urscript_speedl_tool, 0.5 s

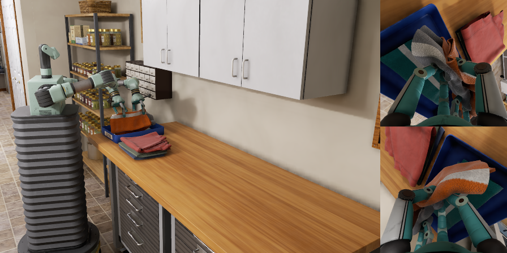R -456 616 2370, 35 85 -39, -47 52 71, 21, tips 0 -22 145, -6 -1 143, -26 9 145. L -337 616 2446, 29 86 -42, 48 -51 -71, 12, tips 0 28 147, 2 -5 145, -8 -4 143. Base. Camera 765, 0 28 96, 100 -1 0

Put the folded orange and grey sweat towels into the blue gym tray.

speedl(in_tool([0.003, 0.046, 0.026, 0.04, 0.00, -0.02]), a=5) # right
rq_move(244) # right
set_thumb([0.000, 0.000, 0.000]) # right
set_index([0.000, 0.000, 0.000]) # right
set_middle([0.000, 0.000, 0.000]) # right
speedl(in_tool([0.000, -0.049, 0.025, -0.04, 0.01, -0.01]), a=5) # left
rq_move(236) # left
set_thumb([0.000, 0.000, 0.000]) # left
set_index([0.000, 0.000, 0.000]) # left
set_middle([0.000, 0.000, 0.000]) # left
set_base([0.000, 0.000, 0.000])
